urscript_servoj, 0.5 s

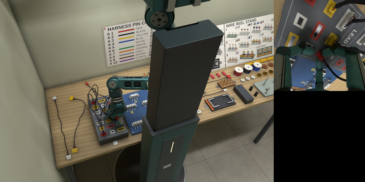R joints -62 -17 100 32 -97 61, 118 184 826, 9 6 -99, 100 0 9, 23, tips 0 -25 137, 15 8 134, -15 9 134. Torso joints 830. Base. Camera -630 386 1924, 61 -26 -75, -38 -93 2
servoj([-1.0895, -0.2927, 1.7456, 0.5626, -1.6943, 1.0673])
rq_move(216)
set_thumb([0.000, -0.025, 0.137])
set_index([0.015, 0.008, 0.134])
set_middle([-0.015, 0.009, 0.134])
set_torso([0.830])
set_base([0.000, 0.000, 0.0000])

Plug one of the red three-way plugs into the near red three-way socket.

servoj([-1.2190, -0.3266, 1.8370, 0.4776, -1.6401, 1.2183])
rq_move(206)
set_thumb([0.000, -0.024, 0.139])
set_index([0.020, 0.012, 0.137])
set_middle([-0.019, 0.011, 0.137])
set_base([0.000, 0.000, -0.0002])
